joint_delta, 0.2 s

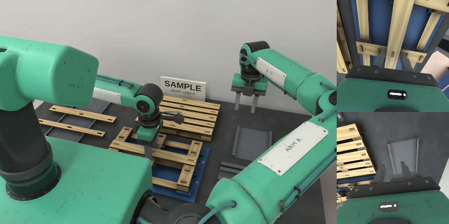R joints 105 40 -108 76 -77 86 34, 701 -300 128, 0 0 -100, 0 -100 0, 45. L joints 91 16 -94 108 90 -86 2, 472 -28 56, 0 0 -100, -100 0 0, 45. Torso joints 548. Base. Camera -162 -291 731, 76 24 -60, 30 -96 -1

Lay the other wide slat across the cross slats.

L501500501499501499499505 B500500500
